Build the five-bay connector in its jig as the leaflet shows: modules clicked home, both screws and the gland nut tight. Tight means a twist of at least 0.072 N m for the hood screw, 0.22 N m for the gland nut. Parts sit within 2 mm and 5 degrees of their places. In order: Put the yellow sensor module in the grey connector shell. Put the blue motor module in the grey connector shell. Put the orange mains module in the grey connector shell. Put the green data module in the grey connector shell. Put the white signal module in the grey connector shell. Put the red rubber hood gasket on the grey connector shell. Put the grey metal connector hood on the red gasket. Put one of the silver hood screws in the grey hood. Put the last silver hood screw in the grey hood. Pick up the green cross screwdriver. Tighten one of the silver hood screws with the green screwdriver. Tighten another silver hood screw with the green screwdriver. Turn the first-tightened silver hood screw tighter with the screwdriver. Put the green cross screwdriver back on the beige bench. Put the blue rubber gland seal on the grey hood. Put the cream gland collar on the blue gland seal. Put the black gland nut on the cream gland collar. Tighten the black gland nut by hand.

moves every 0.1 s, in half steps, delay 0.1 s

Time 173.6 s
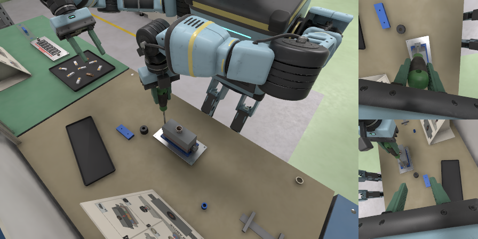C552 R432586381546575453429500429049e422578474 L482615363500600500593500536033e549555325

L502500501500578500500e499510497
L502500501500578500500
L502500501502576501500
L501500498503576499500e500512496
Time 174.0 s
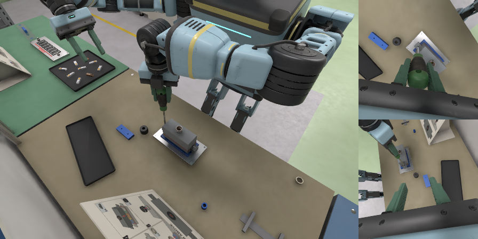C552 R432586381546575453429499429049e422578474 L483615363500600499598500478033e549557324

L501500498503578499500
L502500501500578500500e499510497
L502500501500578500500
L501500498501578498500e498508499
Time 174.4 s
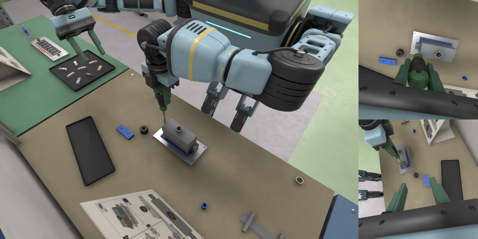C552 R432586380546575453429500429049e422578474 L483615362500600500569500428033e549560323

L501500498501576498500
L501500498501576498500
L501500498500578500500e502510497
L501500498500578500500
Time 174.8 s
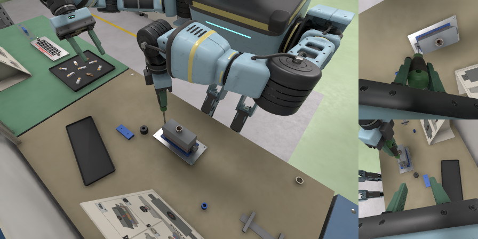C552 R432586381546575453429500429049e422578474 L483615362500600500518500402033e549562323

L501500498501572498500e501506498
L501500498501544498500
L501500498498516499500
hold
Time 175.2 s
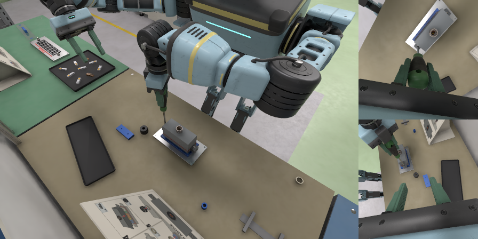C552 R432586381546575453429500429049e422578474 L483615362500600501476500403033e549564322

hold
L501496498498490499500
L501490498499474497500
L502490501498442499500
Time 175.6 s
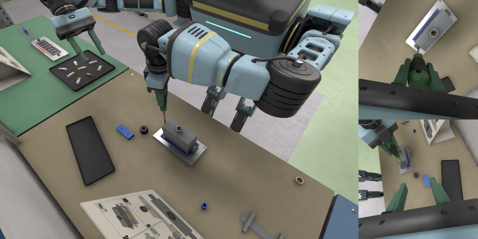C552 R432586381546575453429500429049e422578474 L483615362500600500481500402033e549564322

L501496503500412500500e501484503
L501500503500398500500
L498500503500396500500
L498500503498396499500e499484506
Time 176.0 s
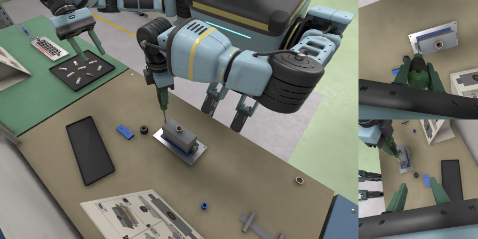C552 R432586381546575453429500429049e422578474 L483614362500600500545500411033e549561323

L499500502498394499500
L499498502499394502500e502482504
L499500502500394500500
L497498501500396500500e500478507
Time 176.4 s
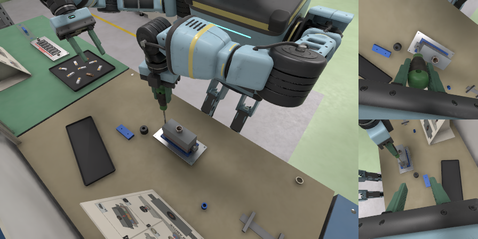C552 R432586381546575453429500429049e422578474 L483614363500600500595500470033e549558324

L497500501500396500500
L497498501500394500500
L498500499500394500500e501484505
L498500499498396499500
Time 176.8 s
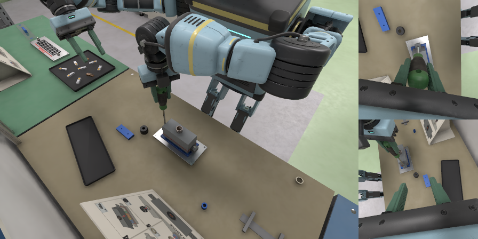C552 R432586381546575453429500429049e422578474 L482614363500600500588500547033e549554325

L498498499498396499500e502478508
L498502499500394500500
L498500499500402500500e502476508
L500504500500438500500
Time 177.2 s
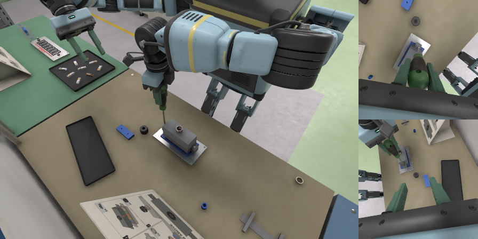C552 R432586381546575453429500429049e422578474 L482614362500600500529500596033e550550327

L500508500
L500508500
hold
hold
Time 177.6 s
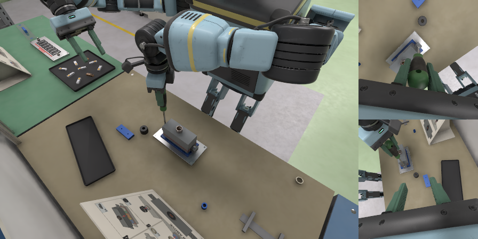C552 R432586381546575453429500429049e422578474 L482615362501600500512500599033e549548328

hold
L500502500501534503500
L502502501501566503500
L500502500502578501500e500516493
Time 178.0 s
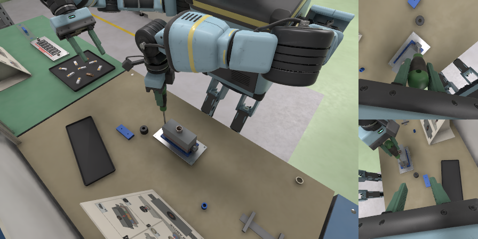C552 R432586381546575453429500429049e422578474 L482615362500600500528500596033e549549327

L500502500500580500500
L501502503500580500500
L502502501502580501500e499514495
L500502500502580501500
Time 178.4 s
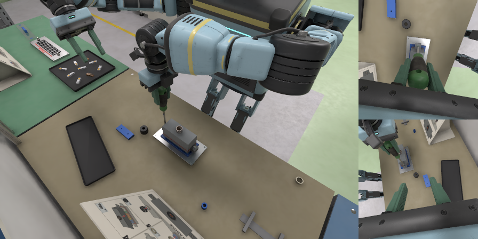C552 R432586381546575453429500429049e422578474 L482615363500600499577500564033e549553326

L502502501502580501500
L502502501502580501500e502516492
L500502500503576499500
L500500500500470500500
